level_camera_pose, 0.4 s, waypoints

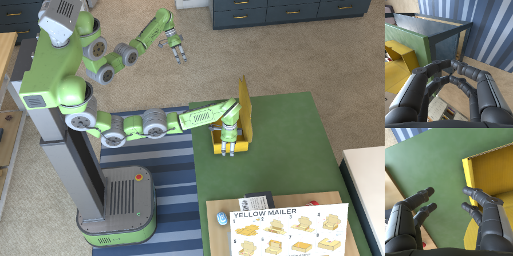R 94 1429 1036, 1 100 -4, 19 4 98, 54, tips 19 -36 147, 18 35 147, -18 35 147, -18 -34 147. L -127 1437 1638, 33 82 -48, -11 53 84, 0, tips 18 9 143, 18 -2 143, -18 -3 142, -18 7 142. Base. Camera 2350, -4 78 63, 100 5 0
R523857509501600496519504598054t500500500i500500500m500500500r500500500 L468859659533582452489553584000t500500500i500500500m500500500r500500500 B500500500

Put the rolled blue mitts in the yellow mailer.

R519857484502599490560507580068t500494500i500507500m500508500r500492500 Lt500499499i500503498m500503499r500497499
